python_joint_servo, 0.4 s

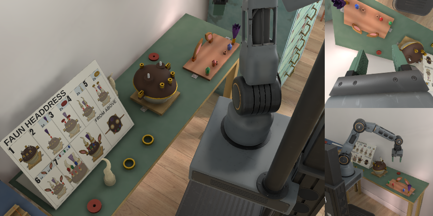R joints 60 22 96 0 63 -81, 291 -403 306, 0 0 -100, -35 94 0, 58. Torso joints 517. Base. Camera 32 754 1152, 24 -58 -78, -92 -38 0
arm.servo_j([1.051, 0.382, 1.671, 0.003, 1.092, -1.408])
arm.gripper.move(0.058)
torso.move(0.517)
base.move(0.000, 0.000, 0.000)

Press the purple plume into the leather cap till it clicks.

arm.servo_j([1.180, 0.665, 1.460, 0.005, 1.012, -1.793])
arm.gripper.move(0.054)
